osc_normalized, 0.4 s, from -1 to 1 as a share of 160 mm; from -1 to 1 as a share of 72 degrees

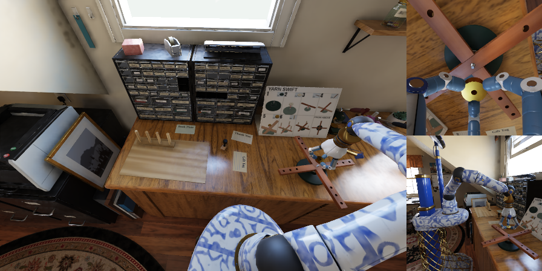R 534 -272 115, 2 1 -100, -72 69 -1, 29, tips 0 -23 132, 19 11 132, -20 11 132. Base. Camera 14 171 784, 61 16 -78, 26 -97 0

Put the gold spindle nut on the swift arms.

[-0.007, -0.079, -0.077, 0.000, 0.000, 0.000, 0.79, 0.000, 0.000, 0.000, 0.000, 0.000, 0.000, 0.000, 0.000, 0.000, 0.000, 0.000, 0.000]
